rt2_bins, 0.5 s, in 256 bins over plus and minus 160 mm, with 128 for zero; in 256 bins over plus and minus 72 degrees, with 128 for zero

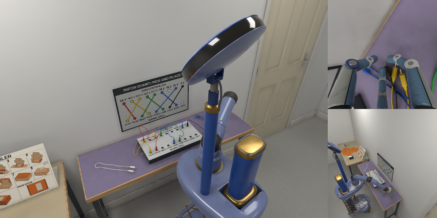R 535 -495 42, 66 -4 -75, -75 3 -66, 26, tips 0 -21 147, 18 10 146, -18 11 147. Base. Camera -510 666 1157, 69 -45 -57, -58 -81 -6

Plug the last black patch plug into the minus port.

0 111 129 135 128 119 129 208 128 128 128 128 128 128 128 128 128 128 128 128
